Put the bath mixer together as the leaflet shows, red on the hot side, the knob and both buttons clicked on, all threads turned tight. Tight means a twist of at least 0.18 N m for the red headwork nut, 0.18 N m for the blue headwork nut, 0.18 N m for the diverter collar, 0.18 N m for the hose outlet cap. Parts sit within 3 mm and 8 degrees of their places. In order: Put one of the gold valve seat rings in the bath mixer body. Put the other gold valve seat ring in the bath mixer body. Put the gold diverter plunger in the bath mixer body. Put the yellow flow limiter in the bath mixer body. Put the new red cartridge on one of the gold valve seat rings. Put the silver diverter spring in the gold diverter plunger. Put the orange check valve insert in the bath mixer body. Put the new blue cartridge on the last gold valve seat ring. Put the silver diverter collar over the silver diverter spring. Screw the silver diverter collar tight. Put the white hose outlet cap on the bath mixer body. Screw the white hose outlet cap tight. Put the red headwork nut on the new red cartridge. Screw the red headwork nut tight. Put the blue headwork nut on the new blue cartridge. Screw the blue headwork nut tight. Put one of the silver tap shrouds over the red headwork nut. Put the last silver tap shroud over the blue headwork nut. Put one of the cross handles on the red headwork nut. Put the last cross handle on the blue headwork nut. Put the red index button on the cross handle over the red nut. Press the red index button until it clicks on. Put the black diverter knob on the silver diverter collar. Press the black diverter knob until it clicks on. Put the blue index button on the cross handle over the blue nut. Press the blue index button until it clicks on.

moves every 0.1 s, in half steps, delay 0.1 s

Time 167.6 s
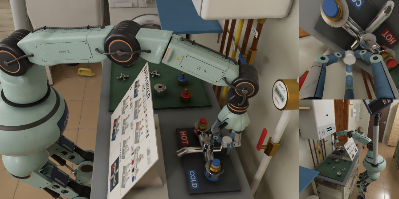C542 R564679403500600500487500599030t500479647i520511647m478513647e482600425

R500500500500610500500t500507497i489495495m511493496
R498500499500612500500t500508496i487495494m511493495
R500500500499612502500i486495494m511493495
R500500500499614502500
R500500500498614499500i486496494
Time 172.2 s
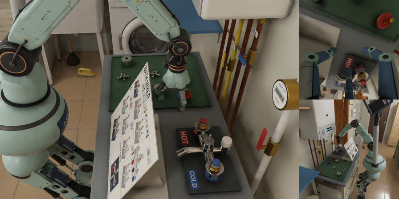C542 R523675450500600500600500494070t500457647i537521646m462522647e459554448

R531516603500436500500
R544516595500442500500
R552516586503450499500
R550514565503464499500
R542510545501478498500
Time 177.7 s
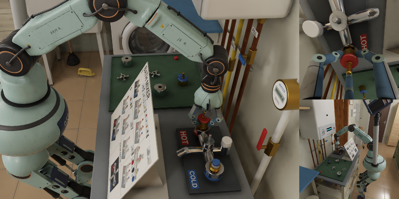C542 R547677425500600500440500580038t500475646i523514646m475515646e473572437

R500500500500620500500
R500500500500620500500
R500500500499620502500
R500500500499622502500
R500500500500622500500t500509497i487494495m510490496
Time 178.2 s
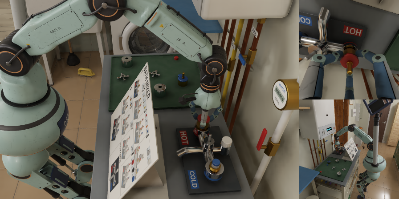C542 R547677425500600500536500593038t500475646i524513646m476516646e472572437

R500500500498620499500
R500500500498622499500
R500500500500620500500
R501500498500620500500
R501500498500620500500
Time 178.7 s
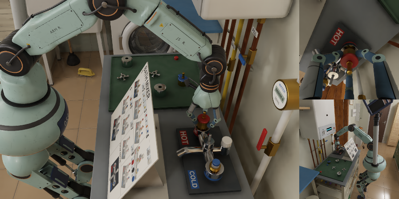C542 R547677425500600500600500508039t500474647i524513646m475515646e472572437

R501500498500620500500
R501500498500620500500
R501500498499622502500
R501500498499620502500
R501500498498620499500
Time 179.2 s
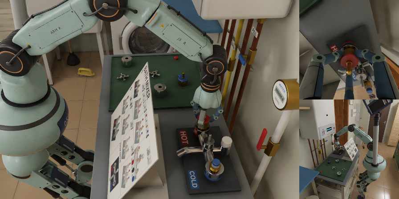C542 R547677426500600500550500413038t500474647i524513646m475515646e473572437

R499500497498620499500
R499500497500620500500
R501500498499620502500
R501500498497620501500
R499500497498620499500
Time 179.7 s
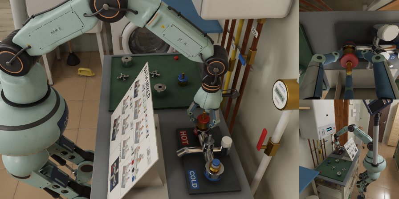C542 R548677425500600500435500424038t500474647i523513646m474514647e473573437

R499500497498620499500
R501500498500614500500
R500500500500570500500
hold
hold
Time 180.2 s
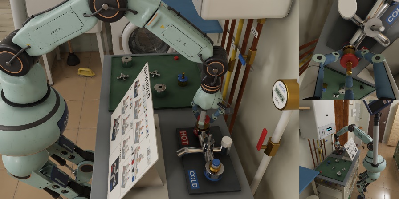C542 R548677425500600500401500490038t500474647i522514646m474514647e473573437

hold
R500498500499500502500t500505498i494497498m506496498
R500498500499492502500t500501500i499500500m501500500
R499500502500450500500t500498500i502501500m498501500
R499500502500406500500t500496500i504502500m497502500
R499500502502386501500t500494500i505502500m496503500
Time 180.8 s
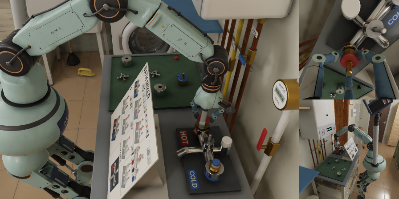C542 R548677425500600500403500475041t500473647i523515647m473515647e473573437

R499500502502382501500t500494500m497502500
R500500500501382498500t500497500m501500500
R500500500501382498500i501500500
R498500499502382501500t500501500
R497500501502382501500
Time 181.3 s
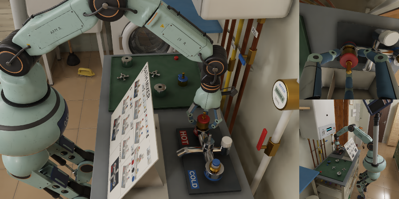C542 R547677425500600500478500403051t500466647i528517647m471517647e473572437

R500500500500384500500
R500500500500382500500
R498500499502380501500
R498500499502382501500
R500500500500382500500
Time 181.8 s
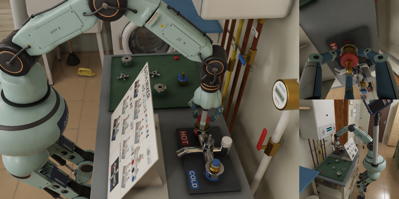C542 R547677425500600500577500437050t500467647i528517647m472516647e473572437

R500500500500380500500
R500500500502380501500
R499500497502382501500
R501500498502384501500
R501500498500382500500
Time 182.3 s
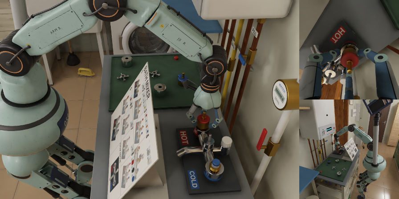C542 R547677425500600500591500541050t500467647i528517647m472516647e472572437

R500500500501380498500
R502500501503380499500
R500500500502382501500
R501500498500382500500
R503500499500382500500
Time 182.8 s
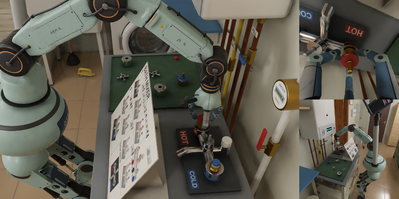C542 R547677425500600501504499600050t500467647i528517647m472516647e473573437

R502500501500382500500
R499500502501382498500
R499500502501388498500
R500500500500430500500
R502500501500474500500
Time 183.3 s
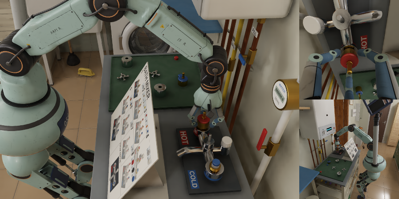C542 R547677425500600500413500550050t500467647i528517647m472516647e473572437

hold
R500500500
R498500499500502500500t500506500i495497500m505497500
R500500500500510500500
R500500500500520500500t500506500i495497500m505497500
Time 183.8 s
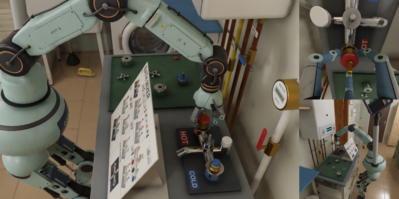C542 R547677425500600500408500540047t500468647i527516647m473516647e473572437

R501500498500536500500t500506500i495497500m501500500
R501500498500554500500t500504499i495497498m505496498
R500500500499580502500t500507497i491495496m510493496
R498500499499602502500i491494496
R500500500498612499500i490495496m511492496
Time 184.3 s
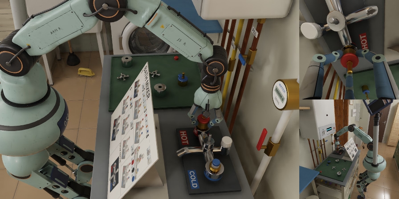C542 R547677425500600500442500582040t500473647i524514647m475515647e473573437

R500500500498614499500t500508497i489494495m511492495
R500500500500614500500i488494495m512491495
R501500498500612500500t500509496i487494494m513491494
R501500498500612500500i487494495m512491495
R500498500500614500500
